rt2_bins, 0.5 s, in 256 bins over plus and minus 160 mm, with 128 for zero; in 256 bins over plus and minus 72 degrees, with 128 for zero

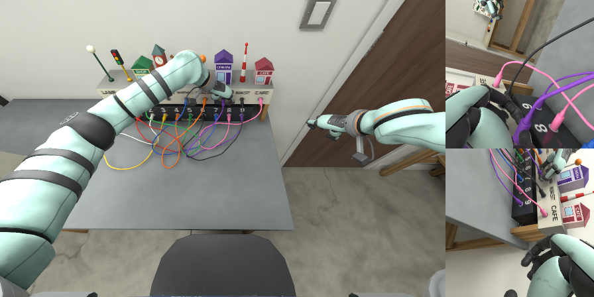R 478 -316 128, 31 -30 -90, 69 72 0, 23, tips 13 15 90, 13 64 91, 5 37 62. L 631 -4 120, 37 -1 -93, 1 100 0, 2, tips 15 -27 90, 17 -47 92, 5 -37 53. Base. Head 0 46. Camera 167 -1 503, 55 0 -83, 0 -100 0

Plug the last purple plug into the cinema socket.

0 128 128 128 128 128 128 183 128 128 128 128 128 128 128 128 128 128 128 128 128 128 128 255 129 121 123 130 134 123 128 128 128 128 128 128 128 128
